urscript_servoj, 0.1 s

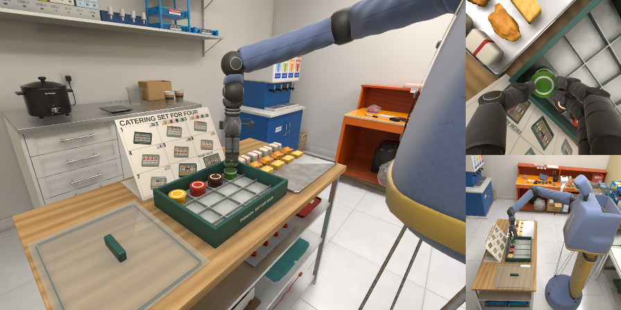R joints 85 39 -106 97 -71 -7 9, 760 -228 100, 0 0 -100, -75 66 0, 33, tips 0 -25 176, 15 30 178, -15 30 178. Torso joints 867. Base. Camera 132 407 471, 65 -67 -37, -71 -71 3
servoj([1.4842, 0.6756, -1.8540, 1.6914, -1.2418, -0.1171, 0.1626])
rq_move(200)
set_thumb([0.000, -0.025, 0.176])
set_index([0.015, 0.030, 0.178])
set_middle([-0.015, 0.030, 0.178])
set_torso([0.867])
set_base([0.000, 0.000, 0.0000])

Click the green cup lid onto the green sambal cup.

servoj([1.4761, 0.6742, -1.8555, 1.6846, -1.2353, -0.1219, 0.1569])
rq_move(224)
set_thumb([0.000, -0.006, 0.170])
set_index([0.015, 0.014, 0.174])
set_middle([-0.015, 0.014, 0.174])
set_base([0.000, 0.000, -0.0004])
